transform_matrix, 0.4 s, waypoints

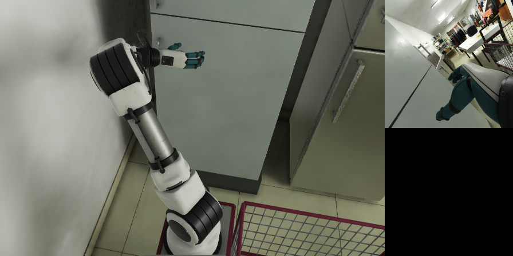R 400 -696 1133, -38 -89 -27, -92 39 0, 85, tips 15 -3 125, 21 97 126, 4 97 126, -13 98 122. Camera 223 334 1880, 10 -66 -75, -98 -18 3
matrix: -0.100 -0.920 -0.379 0.400 -0.246 0.392 -0.887 -0.696 0.964 0.004 -0.266 1.133; gripper: 0.085; thumb: 0.015 -0.003 0.125; index: 0.021 0.097 0.126; middle: 0.004 0.097 0.126; ring: -0.013 0.098 0.122

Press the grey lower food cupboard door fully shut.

matrix: -0.102 -0.919 -0.382 0.400 -0.247 0.395 -0.885 -0.693 0.964 0.004 -0.267 1.132; gripper: 0.086; thumb: 0.015 -0.004 0.125
